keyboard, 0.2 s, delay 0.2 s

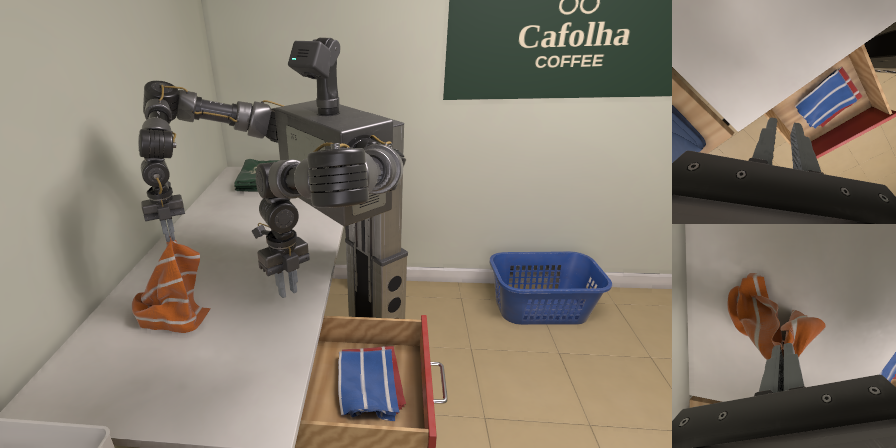R -526 651 1215, -1 100 0, 93 1 38, 3. L -145 652 923, 0 100 1, 83 -1 56, 20. Base. Camera 1723, -2 46 89, 100 4 0

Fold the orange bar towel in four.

R> d14 r34 s5 q1 x3
